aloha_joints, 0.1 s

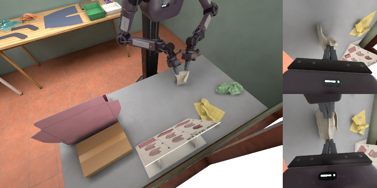R joints -11 21 -40 114 11 -63 122, 402 -45 122, 48 18 -86, 87 1 49, 2. L joints 14 44 -59 114 -20 -46 -3, 403 43 124, 46 -36 -81, 87 0 49, 2. Torso joints 870. Base. Camera 924 -589 885, -52 22 -83, 45 89 -4
[0.248, 0.767, -1.036, 1.987, -0.357, -0.808, -0.046, 0.02, -0.194, 0.358, -0.698, 1.986, 0.188, -1.104, 2.122, 0.02, 0.870, 0.000, 0.000, 0.000]

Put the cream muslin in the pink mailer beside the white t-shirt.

[0.260, 0.769, -0.960, 2.051, -0.531, -0.851, 0.079, 0.00, -0.204, 0.330, -0.652, 2.055, 0.149, -1.202, 2.108, 0.00, 0.870, 0.000, 0.000, 0.000]
